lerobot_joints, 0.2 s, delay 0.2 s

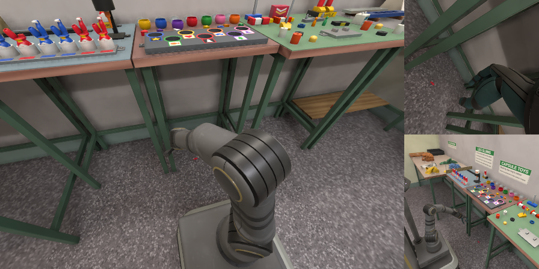R joints -62 8 -40 127 -62 27 69, 463 83 424, 6 -31 -95, 100 2 6, 21, tips 13 16 104, 13 63 106, 5 36 63. Torso joints 8. Base. Head -15 48. Camera 16 138 978, 65 -17 -74, -26 -97 0
{"j1.pos": -62.4, "j2.pos": 7.6, "j3.pos": -40.2, "j4.pos": 126.8, "j5.pos": -61.7, "j6.pos": 26.8, "j7.pos": 68.7, "grip.pos": 26, "thumb_x.pos": 12.7, "thumb_y.pos": 16.1, "thumb_z.pos": 104.4, "index_x.pos": 13.2, "index_y.pos": 63.1, "index_z.pos": 105.7, "middle_x.pos": 5.0, "middle_y.pos": 36.2, "middle_z.pos": 62.5, "t1.pos": 7.8, "forward.pos": 0.0, "left.pos": 0.0, "turn_left.pos": 0.0, "pan.pos": -15.1, "tilt.pos": 48.1}

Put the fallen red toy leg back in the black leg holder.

{"j1.pos": -68.6, "j2.pos": 46.7, "j3.pos": -47.0, "j4.pos": 120.5, "j5.pos": -87.9, "j6.pos": 16.3, "j7.pos": 109.4, "grip.pos": 27, "thumb_x.pos": 12.9, "thumb_y.pos": 16.3, "thumb_z.pos": 104.4, "index_x.pos": 13.2, "index_y.pos": 63.1, "index_z.pos": 105.6, "middle_x.pos": 4.8, "middle_y.pos": 36.3, "middle_z.pos": 61.9, "t1.pos": 8.1, "forward.pos": -0.1, "left.pos": -0.1, "turn_left.pos": 0.0, "pan.pos": -15.1, "tilt.pos": 48.0}
